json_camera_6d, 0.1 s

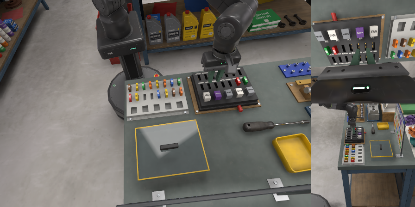R 221 -94 624, 9 51 85, -99 13 3, 19. Base. Camera 588, -9 -51 -86
{"arm": {"position": [0.221, -0.094, 0.624], "rotation": [0.092, 0.849, -0.520, -0.992, 0.126, 0.030], "gripper": 0.019}, "base": [0.000, 0.000, 0.000]}

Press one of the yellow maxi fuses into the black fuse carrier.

{"arm": {"position": [0.166, -0.087, 0.625], "rotation": [0.092, 0.850, -0.519, -0.992, 0.123, 0.026], "gripper": 0.019}, "base": [0.000, 0.000, 0.000]}
